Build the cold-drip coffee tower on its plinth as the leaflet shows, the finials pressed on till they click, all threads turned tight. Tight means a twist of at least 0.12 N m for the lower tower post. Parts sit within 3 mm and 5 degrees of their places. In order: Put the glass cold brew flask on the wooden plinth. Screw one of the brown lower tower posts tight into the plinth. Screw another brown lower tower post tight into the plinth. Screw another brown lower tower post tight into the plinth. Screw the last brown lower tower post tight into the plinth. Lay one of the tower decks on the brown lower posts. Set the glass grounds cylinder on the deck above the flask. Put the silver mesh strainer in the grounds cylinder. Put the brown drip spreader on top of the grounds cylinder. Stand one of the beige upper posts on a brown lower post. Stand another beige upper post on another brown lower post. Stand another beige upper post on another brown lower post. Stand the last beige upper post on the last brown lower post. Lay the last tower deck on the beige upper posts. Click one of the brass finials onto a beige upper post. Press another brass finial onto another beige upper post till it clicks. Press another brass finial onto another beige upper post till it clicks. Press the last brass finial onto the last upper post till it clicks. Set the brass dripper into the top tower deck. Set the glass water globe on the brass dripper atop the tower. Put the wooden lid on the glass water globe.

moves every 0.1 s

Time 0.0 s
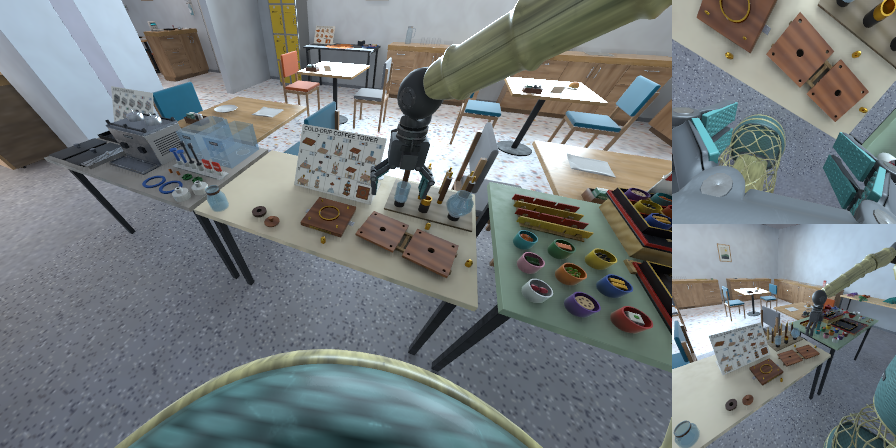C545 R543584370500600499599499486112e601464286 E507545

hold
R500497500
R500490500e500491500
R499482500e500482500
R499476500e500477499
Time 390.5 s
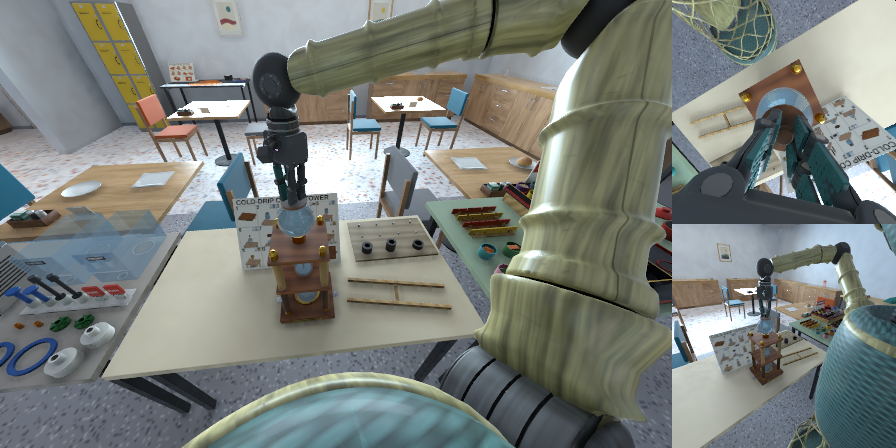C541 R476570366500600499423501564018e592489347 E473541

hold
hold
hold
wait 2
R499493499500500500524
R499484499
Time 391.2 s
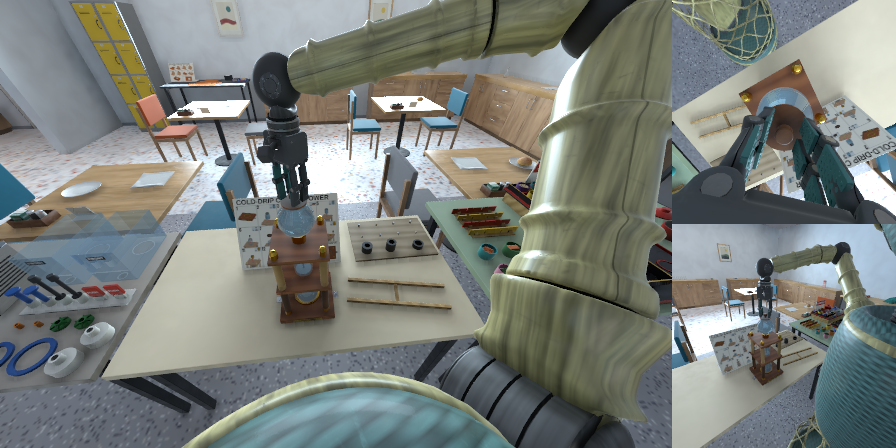C541 R476570366500600499423501564036e593489347 E473541

R500473500
R500465500
R499462500e502492491
R499465499e501494493
R499475500
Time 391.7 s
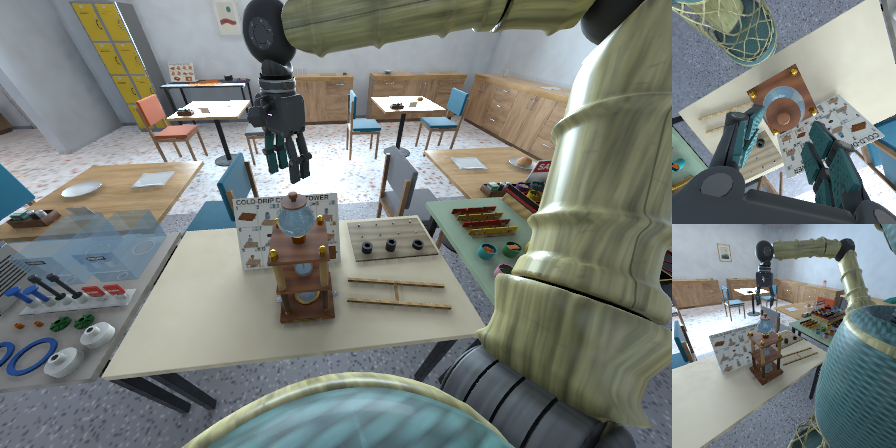C541 R476552366499600499423500564060e594485343 E473541

R499484500
R500492500
hold
hold
R499500499
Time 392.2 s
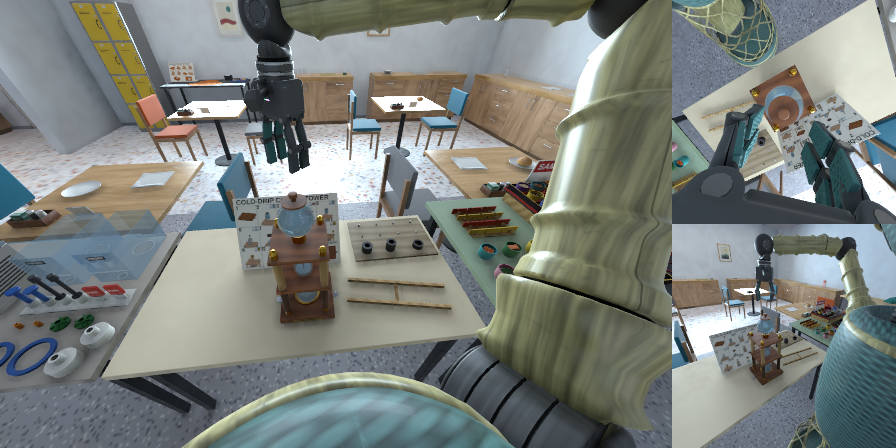C541 R476547366500600499423501564060e594484341 E473541

hold
hold
hold
R499500500
hold
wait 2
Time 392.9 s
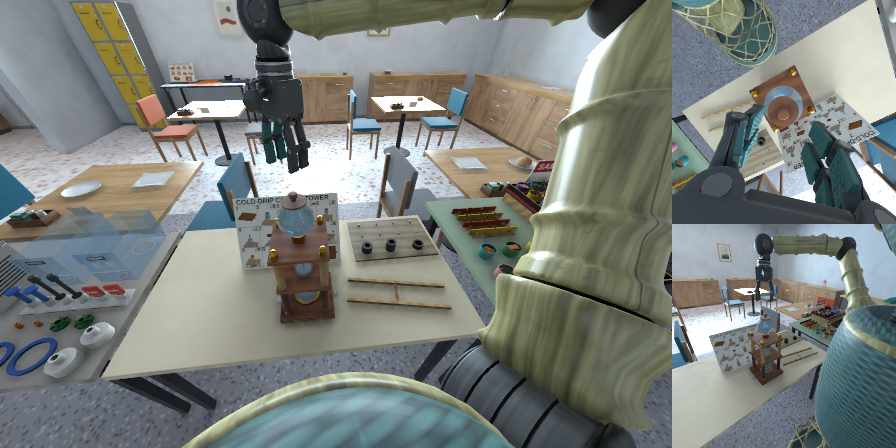C541 R476547366500600499423501564060e593484341 E473541

hold
hold
hold
hold
hold
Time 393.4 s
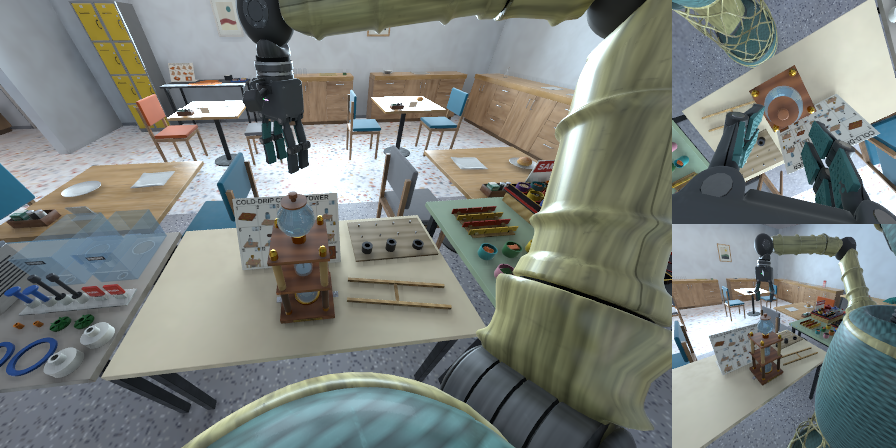C541 R476547366500600499423501564060e593484341 E473541

hold
hold
hold
hold
hold
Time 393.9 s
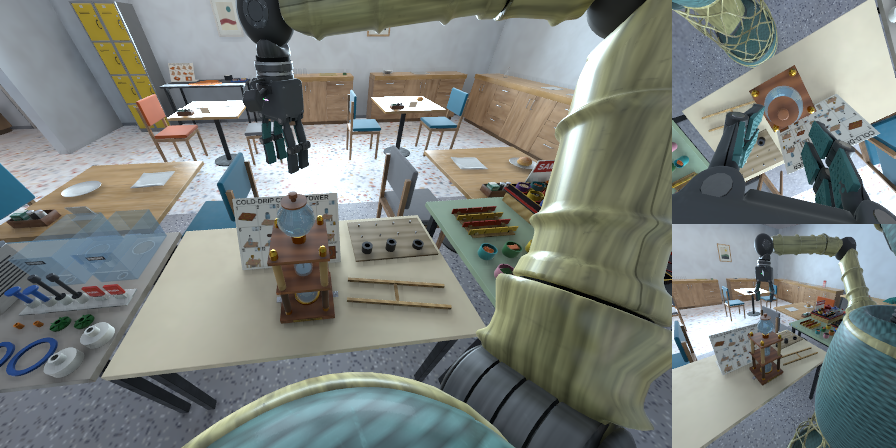C541 R476547366500600499423501564060e593484341 E473541

done
